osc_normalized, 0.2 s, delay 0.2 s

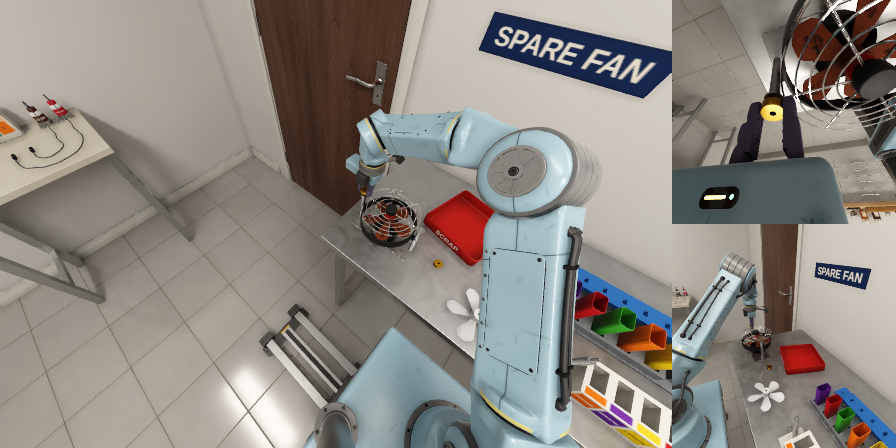R 406 481 132, 0 -1 -100, -8 -100 1, 23. Camera -7 233 661, 42 38 -83, 67 -74 0

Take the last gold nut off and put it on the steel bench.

[0.015, 0.005, 0.000, 0.002, 0.006, 0.416, 1.00]
